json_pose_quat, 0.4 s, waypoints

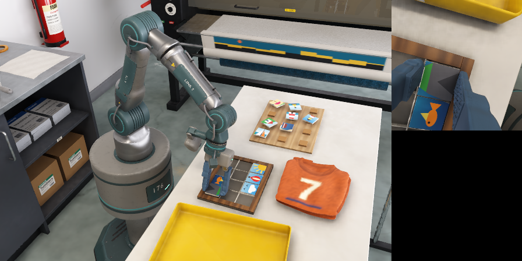R 482 -79 30, -5 -25 -97, -96 -26 12, 46. Base. Camera 1067 -803 915, -53 62 -58, 78 63 -4
{"arm": {"position": [0.482, -0.079, 0.030], "rotation": [0.116, 0.791, -0.598, 0.054], "gripper": 0.046}, "base": [0.000, 0.000, 0.000]}

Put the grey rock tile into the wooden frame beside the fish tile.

{"arm": {"position": [0.481, -0.079, 0.028], "rotation": [0.113, 0.791, -0.598, 0.057], "gripper": 0.061}}
